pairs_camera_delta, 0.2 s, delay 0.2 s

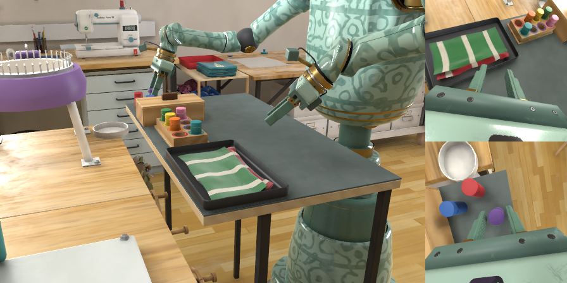R -213 -180 1543, -36 91 20, -36 -33 87, 41. L 141 -58 1015, -69 60 40, 24 -34 91, 39. Base. Camera 427, 1 -94 -35

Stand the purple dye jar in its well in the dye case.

R: position x=+0 y=+0 z=+0 rotation rx=+0.1 ry=+0.0 rz=+0.1 grip=-4 | L: position x=+0 y=+0 z=+0 | base forward=+0 left=+0 turn_left=+0.0
